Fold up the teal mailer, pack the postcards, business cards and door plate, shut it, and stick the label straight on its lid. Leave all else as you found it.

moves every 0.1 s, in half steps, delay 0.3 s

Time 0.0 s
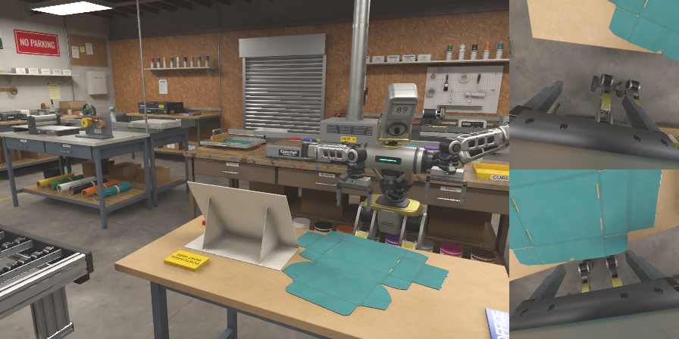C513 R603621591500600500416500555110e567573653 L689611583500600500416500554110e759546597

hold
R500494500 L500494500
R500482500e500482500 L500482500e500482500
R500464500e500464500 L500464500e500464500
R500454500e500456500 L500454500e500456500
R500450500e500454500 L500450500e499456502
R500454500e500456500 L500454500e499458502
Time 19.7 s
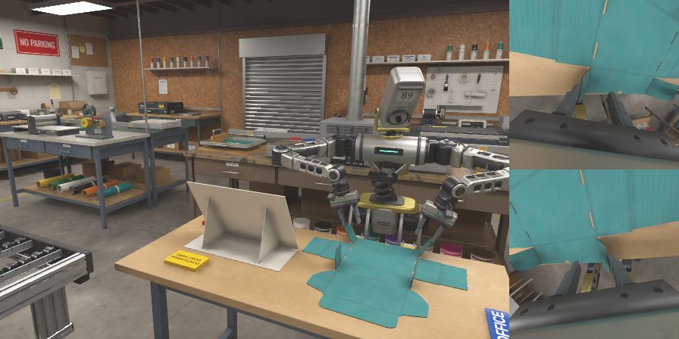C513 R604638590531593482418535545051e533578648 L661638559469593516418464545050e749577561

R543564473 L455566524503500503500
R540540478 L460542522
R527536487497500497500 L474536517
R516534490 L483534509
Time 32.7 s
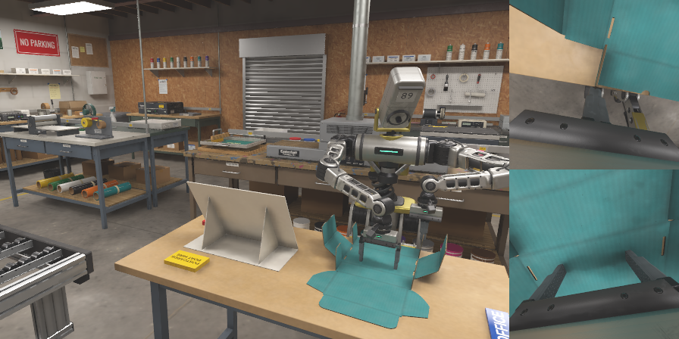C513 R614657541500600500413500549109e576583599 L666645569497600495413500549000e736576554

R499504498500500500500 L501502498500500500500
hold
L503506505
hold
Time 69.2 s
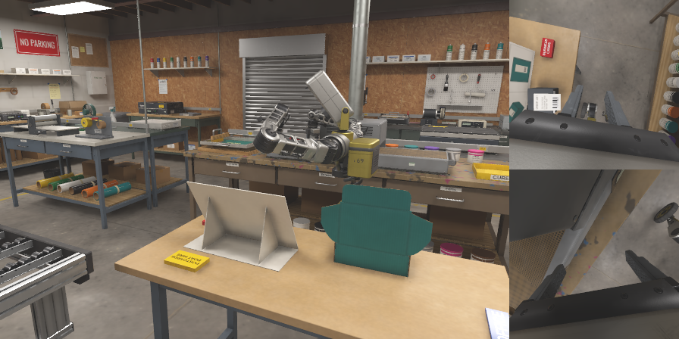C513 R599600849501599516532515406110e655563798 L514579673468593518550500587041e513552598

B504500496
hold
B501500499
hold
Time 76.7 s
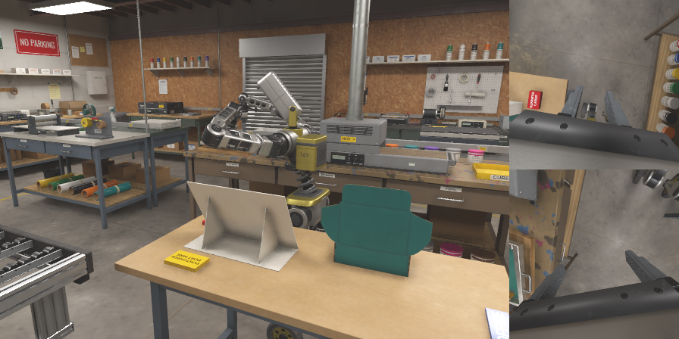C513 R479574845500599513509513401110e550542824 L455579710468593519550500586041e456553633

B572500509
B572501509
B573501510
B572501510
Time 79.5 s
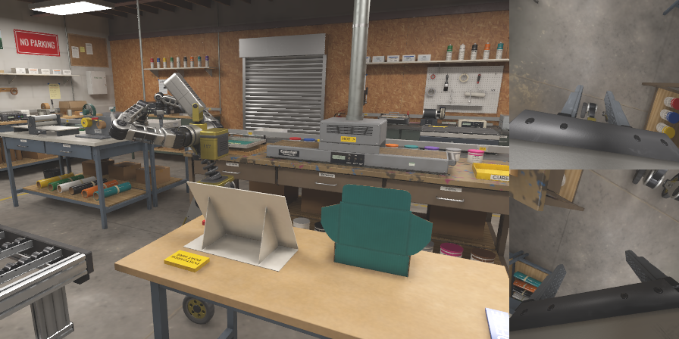C513 R330574898498599512523513403110e400542888 L325579760465593514538500593041e334553686

R498500499 B506500524
L501500498 B507500528
B508500532
B509500535
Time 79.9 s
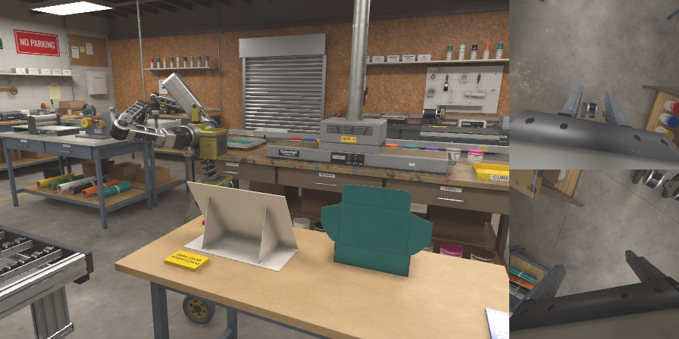C513 R321574893498599512528512405110e392542887 L324579756465593512533500595041e337553682

B510500538
B511501542
B511501545
R499500498 B512501548
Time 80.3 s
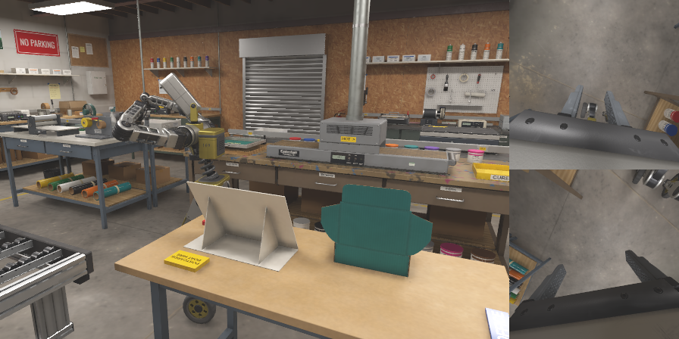C513 R306574883496599512537512408110e378542885 L323579746464593508523500597041e343553675

B513500552
B514500555
B515501558
B515501560
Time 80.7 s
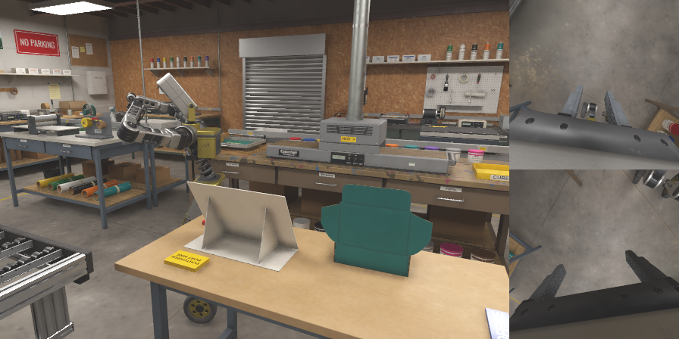C513 R286574866495599511550512414110e358542878 L323579733463593503509500600041e352553666

L501500498 B516501563
B516501566
B517501568
R501498498 B518501570
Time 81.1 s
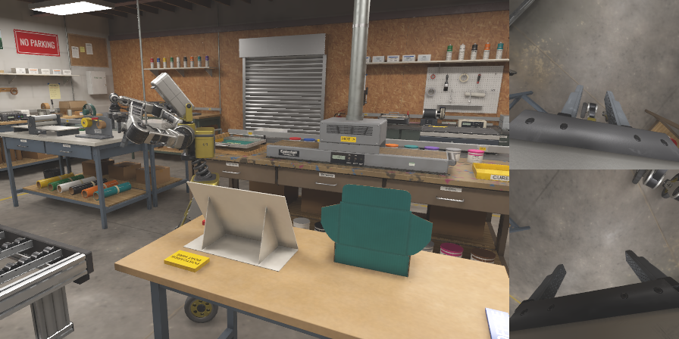C513 R265574841493599510565512425110e335542866 L326579717463593496490500600041e367553656

B519501573
B519501575
R501500498 B519502576
B519502578
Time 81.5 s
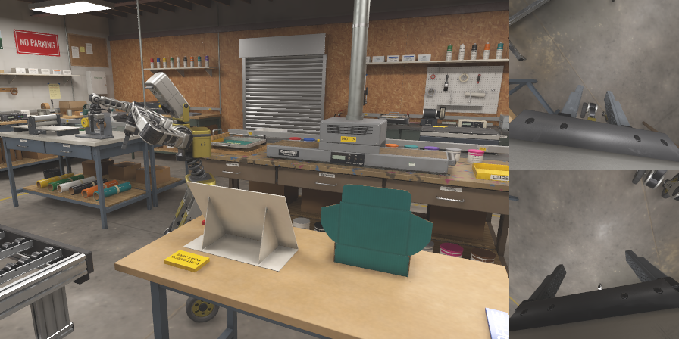C513 R247574807491599509579512440110e310542847 L333579699465593488469500595041e385553649

B520502580
B520501581
B521501582
R500500500 B521501583
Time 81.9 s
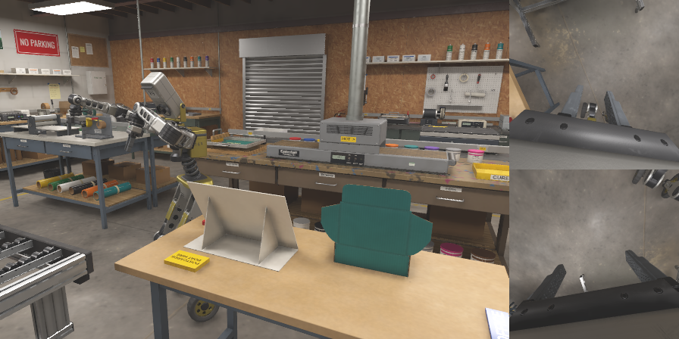C513 R236574765489599506591512461110e288542820 L345579681468593480448500585041e408553645

B521502584
B521502585
B522502586
B522502586
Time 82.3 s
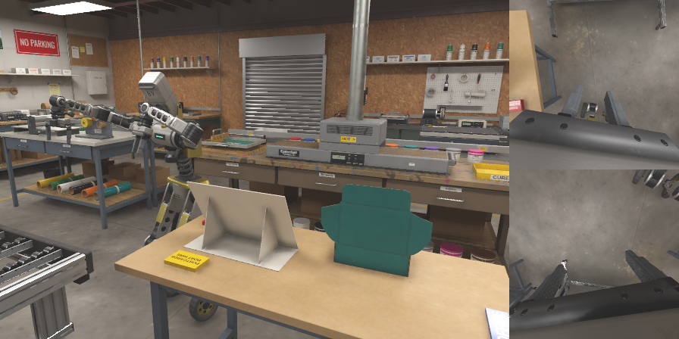C513 R235574720488599503598512486110e271542786 L362579666474593473428500569041e432553646

B522502586
B521501586
L502500501 B521501586
B521502585
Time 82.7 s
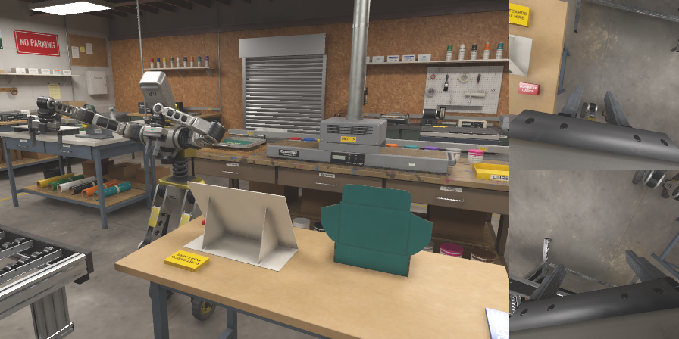C513 R247574674488599500599512512110e264542747 L383579655482593467412500548041e456553655

B522502584
B521502584
B521501583
B521501582
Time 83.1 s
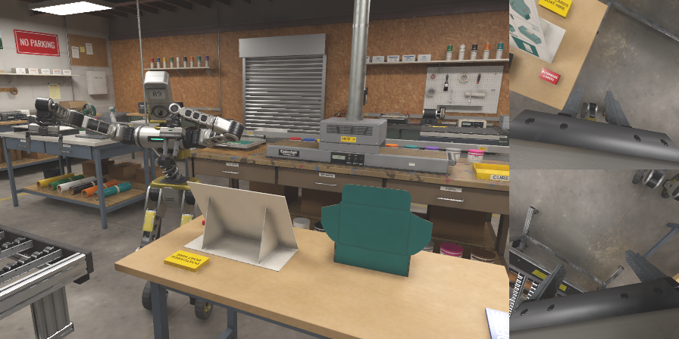C513 R270574633488599497592512537110e268542707 L407579650492593464403500523041e477553669

B520502581
B520502580
B520501578
B519501576
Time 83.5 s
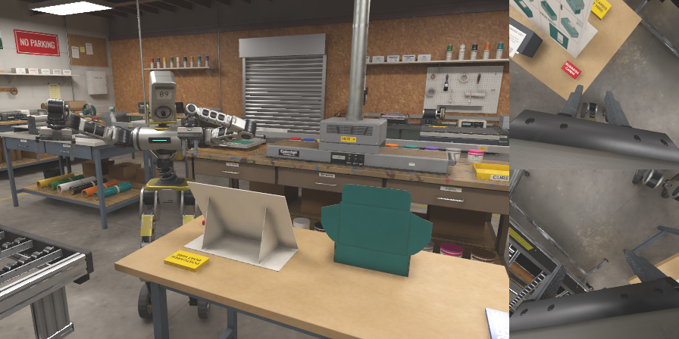C513 R302574600489599494579512560110e281542671 L430579652501593463400500497041e493553688

B518501574
B518501572
B518501570
B517501568
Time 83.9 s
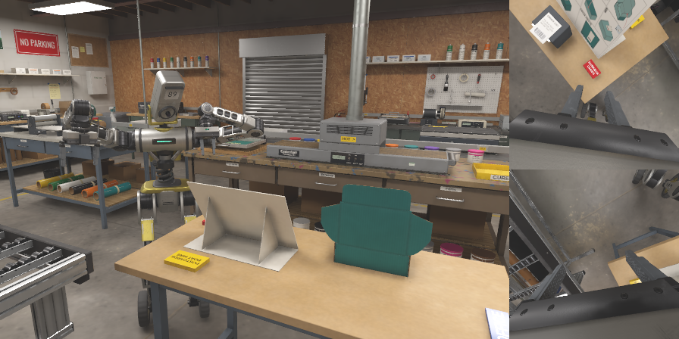C513 R339574577491599491563512577110e302542642 L450579658510593464404500473041e503553709

B517501566
L500500500 B516501563
B515501560
R498500499 B514501557
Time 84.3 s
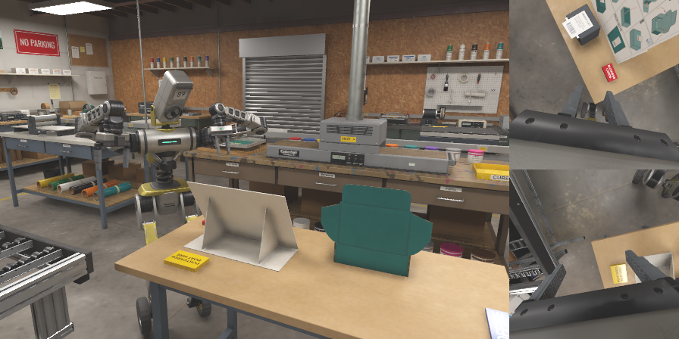C513 R376574565493599490545512589110e326542620 L467579668518593467412500453041e508553729

B514501554
B513501551
B512500548
B511500545
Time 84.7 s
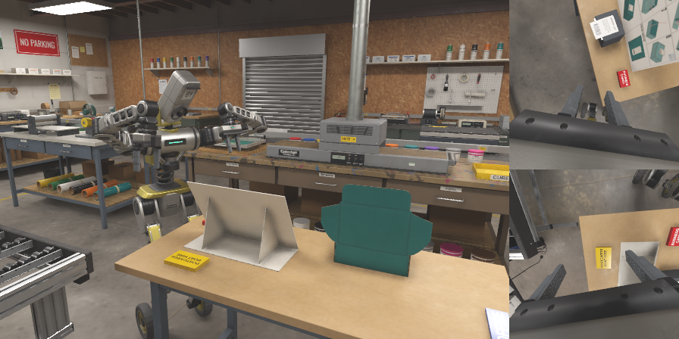C513 R408574562495599488528512595110e350542606 L479579679523593471422500438041e508553747

B510500542
B510501538
B509501534
R498500499 B508500531
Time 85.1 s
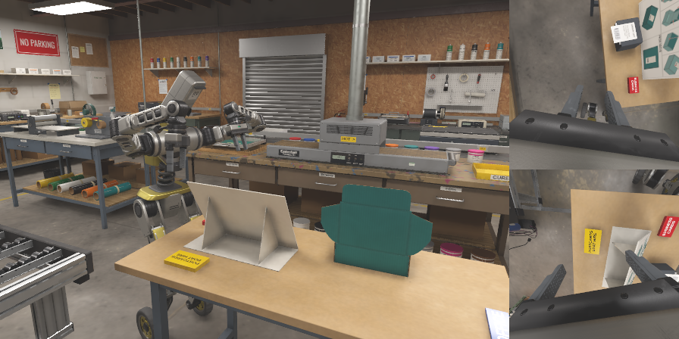C513 R434574563497599488514512598110e371542598 L487579690527593475431500427041e506553761

B507500527
L499500498 B506500523
B505500519
B504500516
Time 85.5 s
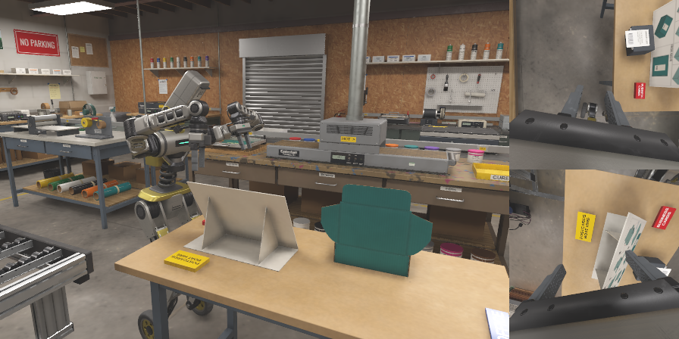C513 R452574566498599488503513599110e386542594 L492579698530593478439500420041e503553771

R498500499 B503500512
B502500508
B501500504
hold
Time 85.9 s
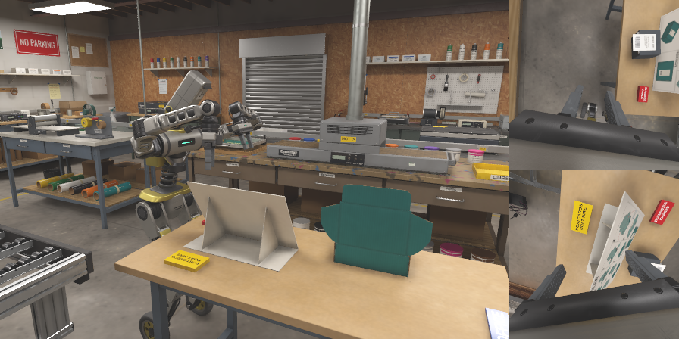C513 R462574568499599487498513599110e395542592 L495579702531593479444500417041e501553777

hold
R480522469501508498500 L481526473503498505540
R462546439501516496500 L460552444504498507540
R457562427503522497500 L454560432506498508529
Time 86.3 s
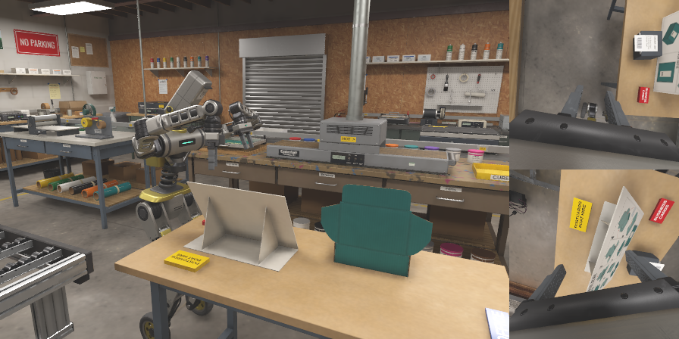C513 R464574569499599487497513599110e397542592 L495579703531593480445500417041e500553778

R461566436503522497500 L452560436505496510500
R465572450503522497500 L454560438505496510500
R471582458505522497500 L454560438505498510500e509510413
R475590465505522497500 L454560436503498509500e502512415
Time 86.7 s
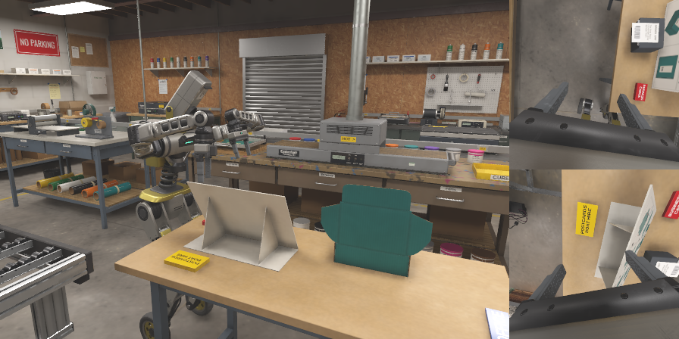C513 R456584557500599489510511599110e392546588 L487590691526595484446500416090e505553766

R480592475505522497500 L454558436503498509500
R482594482505520497500 L454558438505498510500
R484598485506518500500 L454560438505496510500
R485598487506516500500 L454560436503496509500
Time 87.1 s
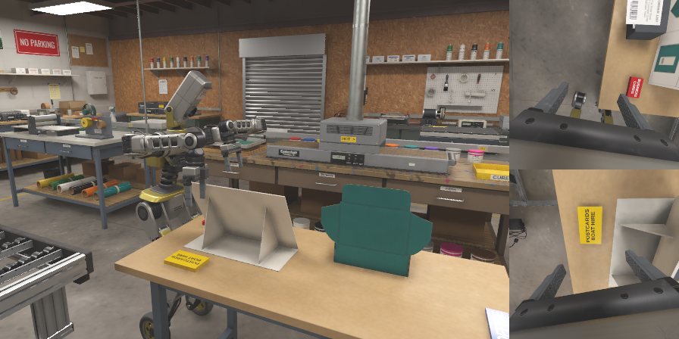C513 R450603548500600493527507596110e386555585 L477603677520597488449500414090e507555746

R487598488504514499500 L454558436503498509500
R484598489504514499500 L454558438503498509500
R484590489504512499500 L454558438503498509500
R492554493 L454558436505498510500
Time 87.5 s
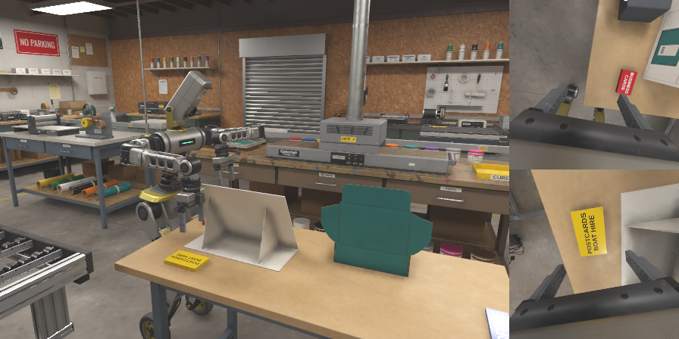C513 R447625545500600497539502592110e385564583 L466617663513599493451500413090e504561726

R499518498502502501500 L454558436505496510500
L456558439503496509500
L459554442503498509500
L474532463
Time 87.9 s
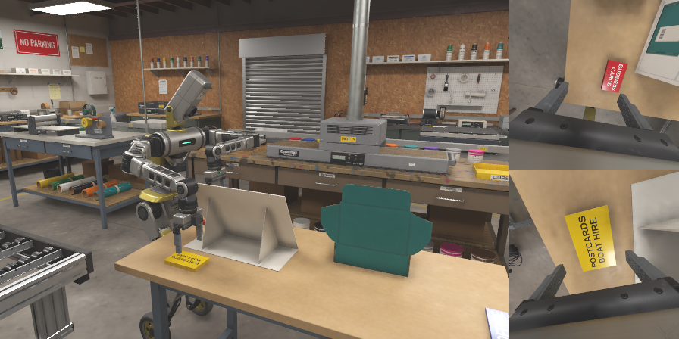C513 R444640543500600500546500589110e385572583 L456630649505600498453501412090e497570710

L491510489499500502500
R499498502
hold
hold
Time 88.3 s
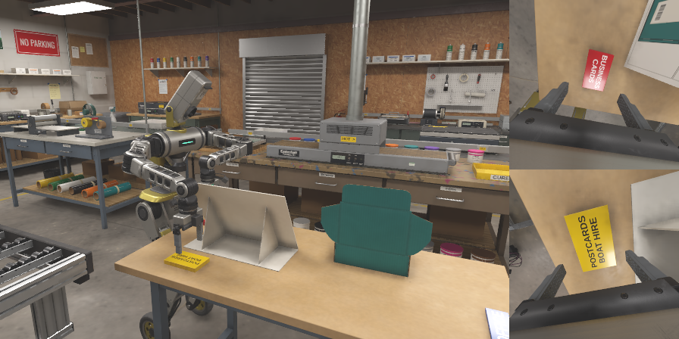C513 R444640543500600500546500589110e386572583 L449639639500600500454501411090e488577699

hold
hold
R502498501
hold
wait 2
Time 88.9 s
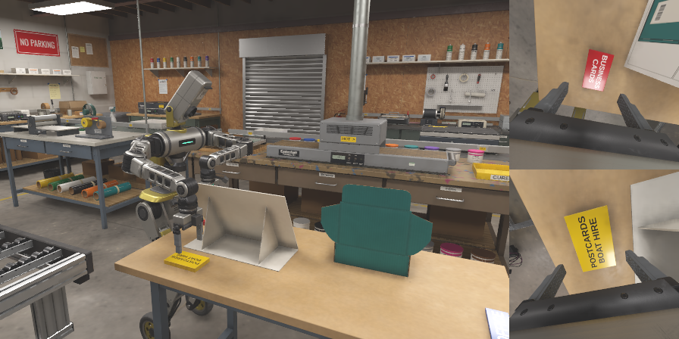C513 R444640543500600500546500589110e386572583 L449639639500600500454500411090e489577699

R492526506 L511530493
R483552509e486510498 L520558487
R483560509 L519562487
R487552509 L516554490
R489548507 L510548495
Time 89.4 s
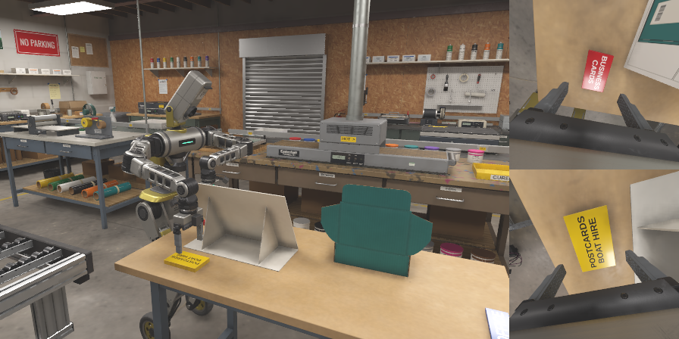C513 R444642543500600500546500589110e385573583 L450642639500600500454500411090e489578699

R495542503 L505542497
R499524502 L500526500
hold
hold
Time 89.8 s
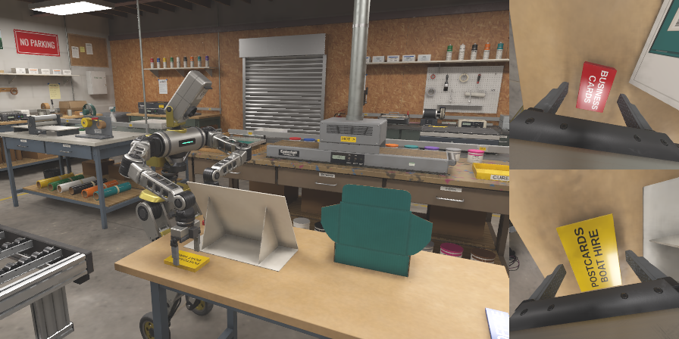C513 R440654545500600500546500589110e384576583 L453654637500600500454500411090e487585699

hold
R500500500500500500460 L501498498500500500460
R500500500500500500460 L500500500500500500460
R500500500500500500460 L500500500500500500460
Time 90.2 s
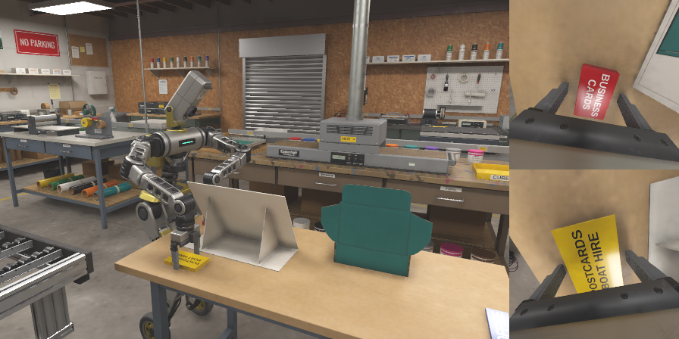C513 R440657546500600500546500589110e384578583 L453657637500600500454500411090e486586699

R500500500500500500490 L500500500500500500490
R500500500500500500490 L500500500500500500490
R500500500500500500490 L500500500500500500490
hold
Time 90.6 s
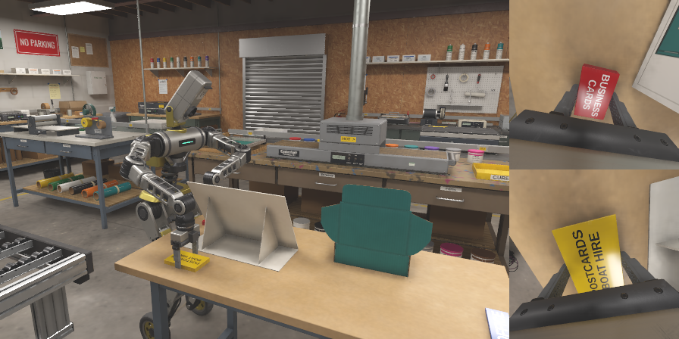C513 R440657546500600500546500589089e384578583 L453657637500600500454500411054e486586699

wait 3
R491470502498498499500 L503474505
R480440504498496499500 L507446511
R462426509498494499500 L511430518499502498500
R447428516498490499500 L515430525499504498500
R434428518497488497500 L521426533499504498500
R428426524497486497500 L523424540499506498500
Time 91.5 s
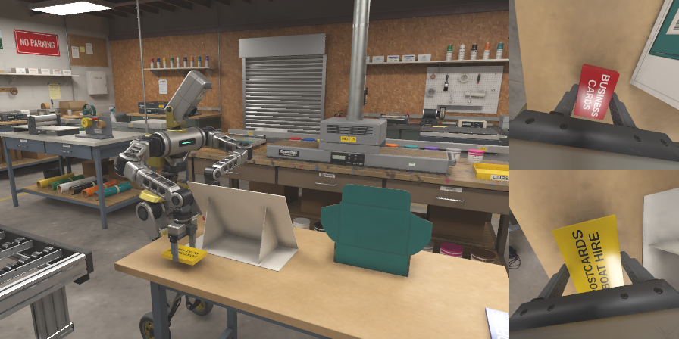C513 R437649546500600499544501590089e379574582 L454650638500600500454500411054e488583700

R428426533496484499500 L527422543497506495500
R432426538496482499500 L527422543499506496500
R436426546494480498500 L527422543499506496500
R442426554495478496500 L527422543499506496500
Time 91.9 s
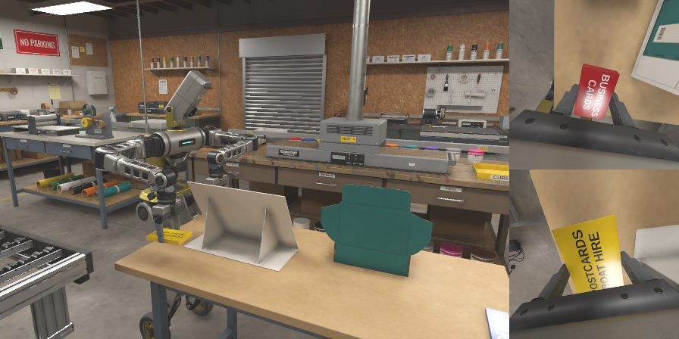C513 R422633551502600496535503594089e359568583 L459633646503600498450499413054e495574707

R453428565495478496500 L528422546499506496500
R464430573494478498500 L525428543499504498500
R477434579494476498500 L515456525499502498500
R489436584494474498500
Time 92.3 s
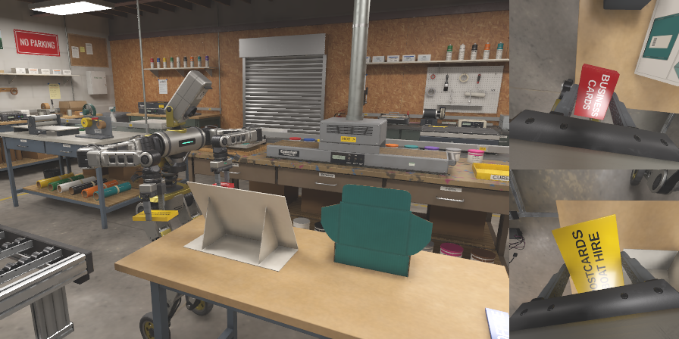C513 R409617562506599492520507598089e340569590 L465616656506600496446500416054e501564717

R503440588494474498500
R515442590495474496500
R528442590495474496500
R537442586494476498500
